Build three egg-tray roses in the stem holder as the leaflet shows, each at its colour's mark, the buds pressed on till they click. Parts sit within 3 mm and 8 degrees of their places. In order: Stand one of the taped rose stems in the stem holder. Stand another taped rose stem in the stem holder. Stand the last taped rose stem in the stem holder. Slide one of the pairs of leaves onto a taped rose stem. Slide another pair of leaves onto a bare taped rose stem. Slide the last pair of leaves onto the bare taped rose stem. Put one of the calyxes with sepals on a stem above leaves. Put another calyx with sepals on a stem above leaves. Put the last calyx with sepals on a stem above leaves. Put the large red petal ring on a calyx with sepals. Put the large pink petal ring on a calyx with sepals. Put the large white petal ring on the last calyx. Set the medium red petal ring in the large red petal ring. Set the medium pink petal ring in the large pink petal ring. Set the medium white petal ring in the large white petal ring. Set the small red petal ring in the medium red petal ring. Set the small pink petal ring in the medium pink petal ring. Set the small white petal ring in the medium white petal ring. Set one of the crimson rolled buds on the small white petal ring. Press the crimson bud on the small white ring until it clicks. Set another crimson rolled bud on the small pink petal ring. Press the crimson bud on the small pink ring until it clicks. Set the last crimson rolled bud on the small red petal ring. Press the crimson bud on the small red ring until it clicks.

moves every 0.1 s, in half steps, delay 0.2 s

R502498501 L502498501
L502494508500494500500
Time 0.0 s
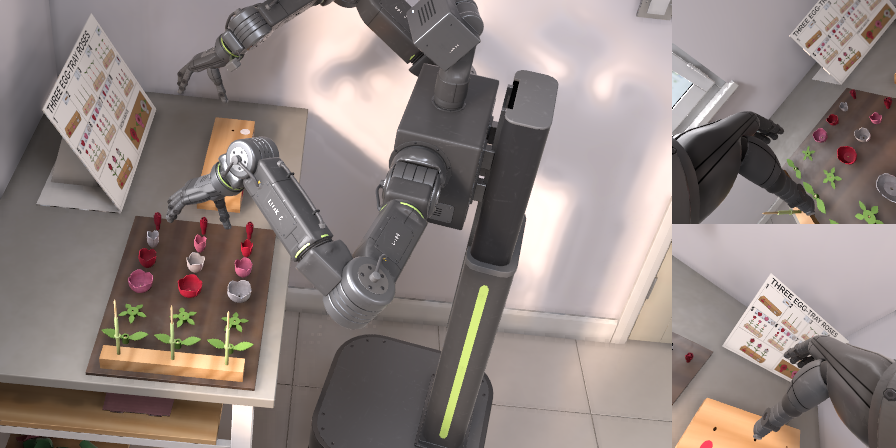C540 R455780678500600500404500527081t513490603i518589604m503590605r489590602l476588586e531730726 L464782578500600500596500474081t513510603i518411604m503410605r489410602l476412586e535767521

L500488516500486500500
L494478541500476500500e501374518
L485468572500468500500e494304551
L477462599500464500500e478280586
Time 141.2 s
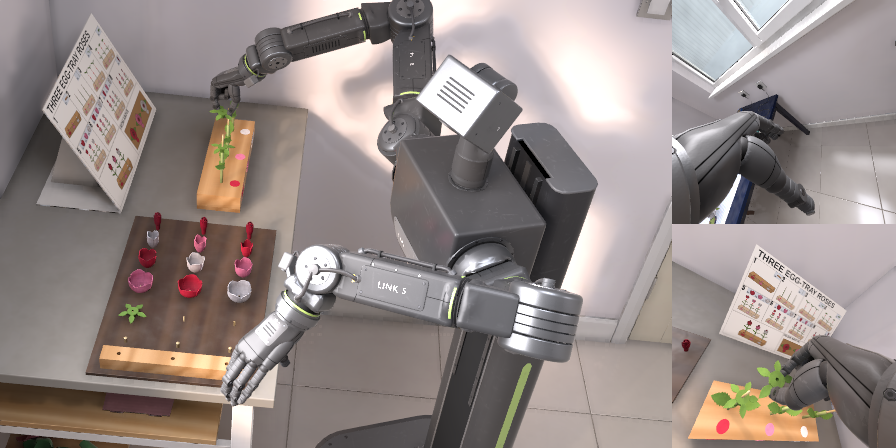C540 R466794686495600491410499544006t513526604i514550605m505538552r491536547l481535542e562732688 L496763470500600500580500560081t513510603i518411604m503410605r489410602l476412586e585710456

R507500562500520500500
hold
Rt501509497i501491497
Rt500505498i500494498m500499501l501500501
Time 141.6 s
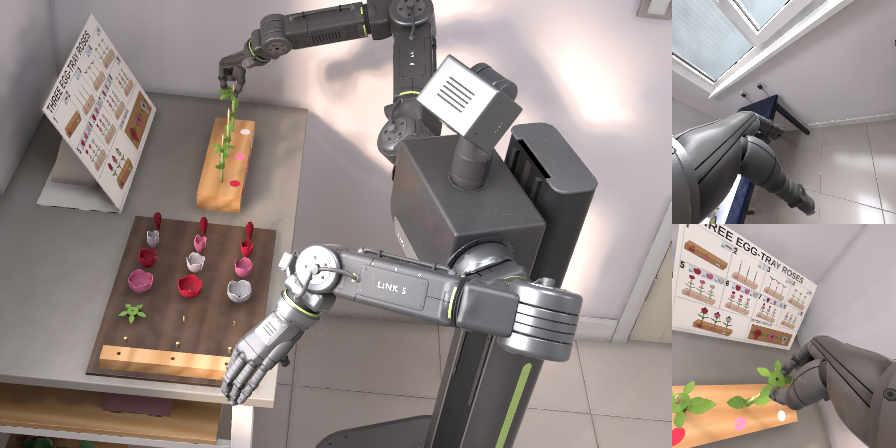C540 R468794704494599492421500561006t513526604i514550605m505538552r491536547l481535542e563732688 L496763471500600500580500560081t513510603i518411604m503410605r489410602l476412586e585710456

Rt500504499i500495499m500499502r500499502l501500502
Rm500499503l501499502
Rt501505499m500500503r500499502l500499502
hold
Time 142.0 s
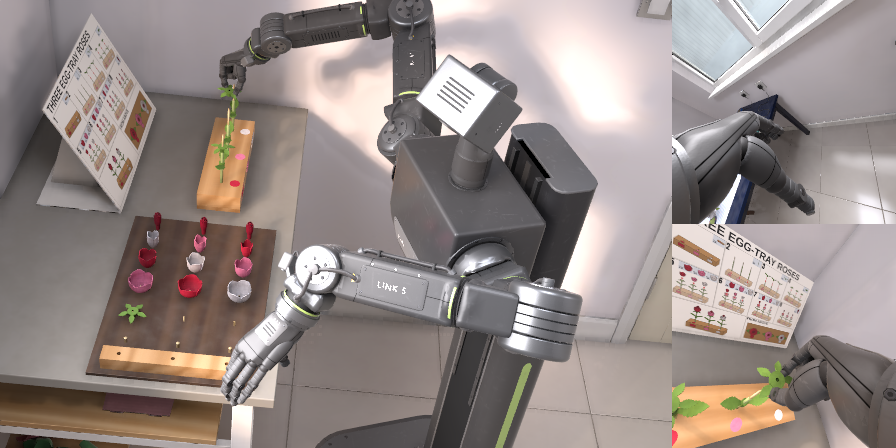C540 R468794705494599492421500562006t513525604i513551605m505537553r491536547l482535543e562732688 L496763470500600500580500560081t513510603i518411604m503410605r489410602l476412586e585710456

hold
hold
hold
R503498497
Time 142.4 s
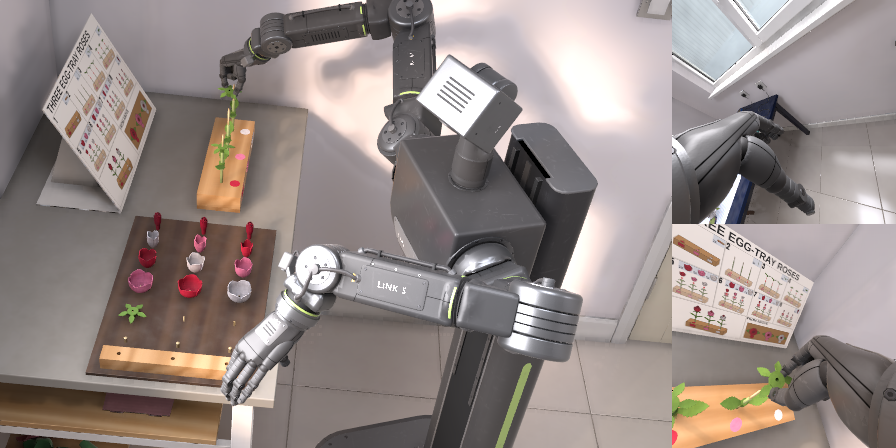C540 R468794705494599492421500562006t513525604i513551606m505537556r491535550l482534545e562732688 L496763470500600500580500560081t513510603i518411604m503410605r489410602l476412586e585710456

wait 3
R502508500498496499500
R500520500493494498500
R500530500491492496500
R500532500491492496500
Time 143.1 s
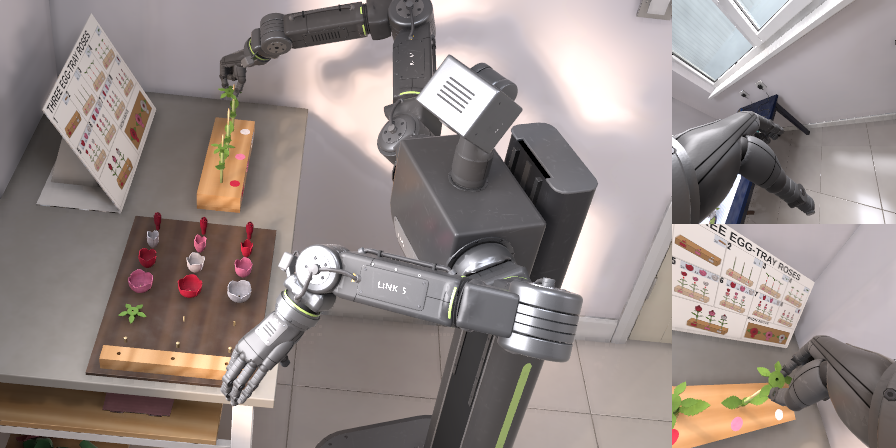C540 R468795704494599491421501561006t513525604i513551606m505537556r491535550l482534545e562732688 L496763470500600500580500560081t513510603i518411604m503410605r489410602l476412586e585710456

R502528500
R502524500498496499500
R504518499
R504516499
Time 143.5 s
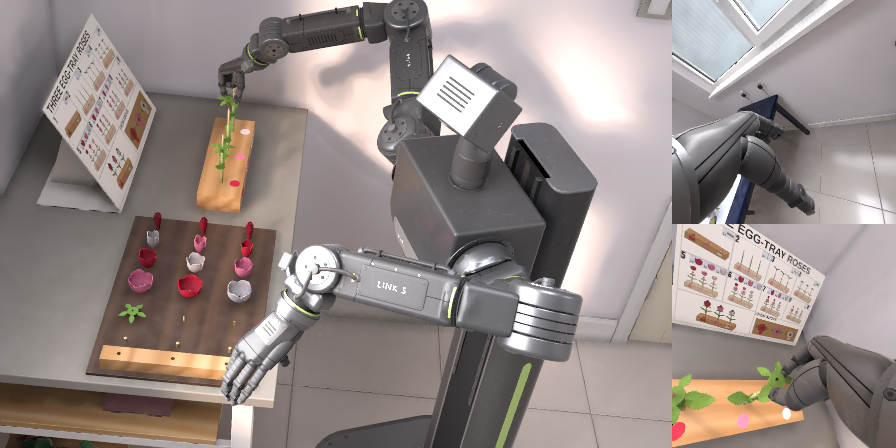C540 R467800705496599487419505558006t513525604i513551606m505537556r491535550l482534545e561735689 L496763471500600500580500560081t513510603i518411604m503410605r489410602l476412586e585710456

R504512499
R501510498t499505499i501494498m500500501r500500501l501500501
R502506500
hold
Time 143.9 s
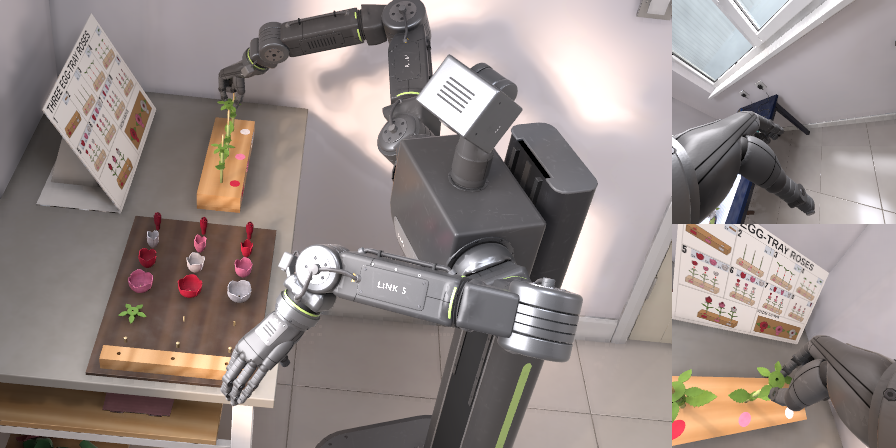C540 R468803705497599486418505557006t513525604i513551606m505537556r491535550l482534545e560735689 L496763470500600500580500560081t513510603i518411604m503410605r489410602l476412586e585710456

hold
hold
R503508497
R503516497
R501528498
